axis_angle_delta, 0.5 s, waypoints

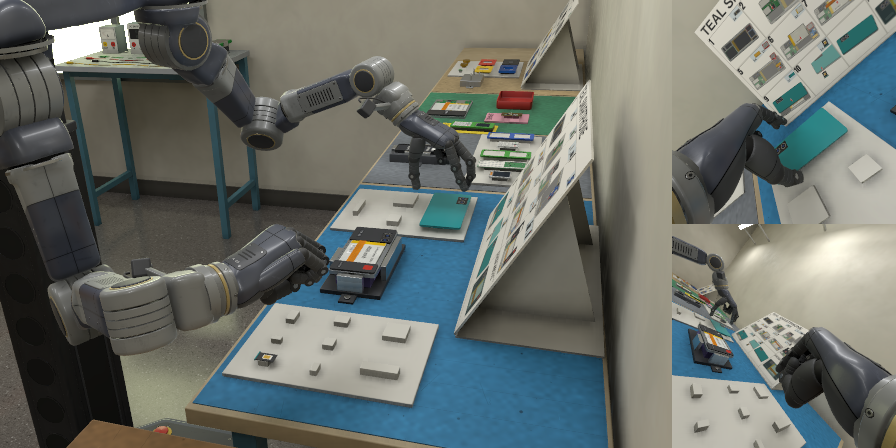R 478 -206 119, 42 64 -65, 36 54 76, 0, tips 21 44 80, 18 48 125, 6 43 75, -10 40 66, -22 39 60. L 553 298 66, 15 -3 -99, -97 16 -15, 82, tips 15 1 124, 24 -96 127, 6 -96 125, -10 -40 66, -21 -39 59. Base. Camera 748 -922 528, -29 87 -40, 95 30 -4

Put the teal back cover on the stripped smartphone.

right position: 0.0 -0.3 0.1; rotation: 0.62 -0.78 -0.07 0.5; thumb: 0.0 0.0 0.0; index: 0.0 0.1 0.0; middle: 0.0 0.0 0.0; ring: 0.0 0.0 0.0; little: 0.0 0.0 0.0
left position: 1.5 -0.1 -2.8; rotation: 0.07 0.61 0.79 12.1; gripper: 6.7; thumb: 0.1 -1.7 0.1; index: 0.0 -0.1 0.0; middle: 0.0 0.8 0.0; ring: 0.0 0.0 -0.3; little: 0.1 -0.1 -0.2
base: 0.0 0.0 0.0
